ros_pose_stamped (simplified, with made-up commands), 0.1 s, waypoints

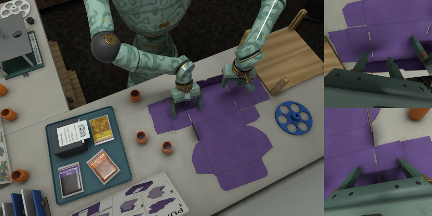R 559 -82 18, 49 -5 -87, -12 -99 0, 107. L 560 111 101, -1 2 -100, -43 -90 -1, 53. Camera 851 -346 907, -36 18 -92, 42 91 1
right_pose: {position: {x: 0.5591, y: -0.0824, z: 0.0180}, orientation: {x: 0.965, y: -0.056, z: 0.254, w: 0.013}}
right_gripper: {position: 0.1072}
left_pose: {position: {x: 0.5602, y: 0.1112, z: 0.1014}, orientation: {x: -0.976, y: 0.218, z: 0.007, w: 0.008}}
left_gripper: {position: 0.0530}

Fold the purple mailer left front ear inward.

right_pose: {position: {x: 0.5584, y: -0.0816, z: 0.0065}, orientation: {x: 0.964, y: -0.057, z: 0.259, w: 0.011}}
left_pose: {position: {x: 0.4932, y: 0.1817, z: 0.1141}, orientation: {x: -0.816, y: 0.577, z: 0.001, w: 0.007}}
left_gripper: {position: 0.0524}
